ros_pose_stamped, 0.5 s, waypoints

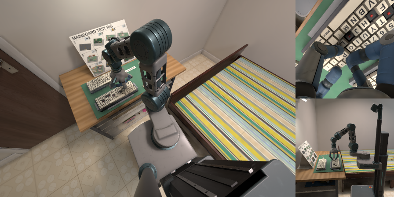R 482 102 59, 0 0 -100, 98 17 0, 13, tips 0 -16 158, 21 0 125, 0 16 157, -21 0 125. Base. Head -26 60. Camera 0 134 656, 45 -22 -87, -43 -90 0
pose: {position: {x: 0.4815, y: 0.1022, z: 0.0586}, orientation: {x: 0.643, y: 0.766, z: 0.000, w: 0.001}}
gripper: {position: 0.0133}
thumb: {thumb_x: 0.0000, thumb_y: -0.0162, thumb_z: 0.1577}
index: {index_x: 0.0208, index_y: 0.0000, index_z: 0.1248}
middle: {middle_x: 0.0000, middle_y: 0.0161, middle_z: 0.1574}
ring: {ring_x: -0.0208, ring_y: 0.0000, ring_z: 0.1248}
base: {forward: 0.0000, left: 0.0000, turn_left: 0.000}
head: {pan: -0.448, tilt: 1.049}

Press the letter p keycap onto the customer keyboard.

pose: {position: {x: 0.4822, y: 0.1016, z: 0.0584}, orientation: {x: 0.642, y: 0.767, z: 0.000, w: 0.000}}
gripper: {position: 0.0213}
thumb: {thumb_x: 0.0000, thumb_y: -0.0202, thumb_z: 0.1577}
index: {index_x: 0.0211, index_y: 0.0000, index_z: 0.1248}
middle: {middle_x: 0.0000, middle_y: 0.0201, middle_z: 0.1574}
ring: {ring_x: -0.0211, ring_y: 0.0000, ring_z: 0.1248}
base: {forward: -0.0001, left: 0.0000, turn_left: 0.000}
